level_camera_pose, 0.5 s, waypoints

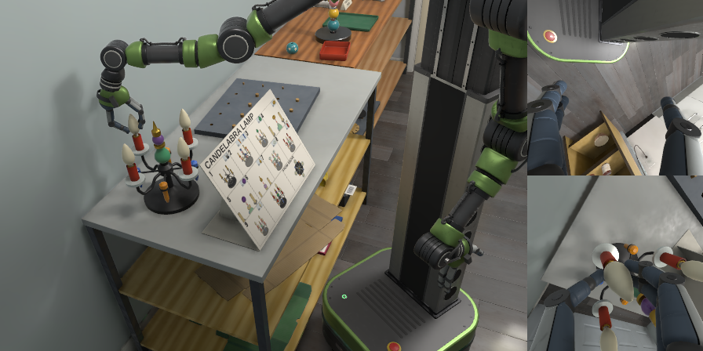R -467 796 1283, 25 97 7, 92 -26 28, 26, tips 0 -22 145, 12 21 146, -12 21 146. L 498 1145 942, 33 92 21, 78 -39 49, 126, tips 0 75 145, 12 -74 147, -12 -74 147. Base. Camera 1810, -5 62 78, 100 7 0
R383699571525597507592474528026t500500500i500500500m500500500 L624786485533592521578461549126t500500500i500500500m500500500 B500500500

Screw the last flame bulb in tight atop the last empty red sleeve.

R383699571526596506594474522011t500508497i500495498m500494498
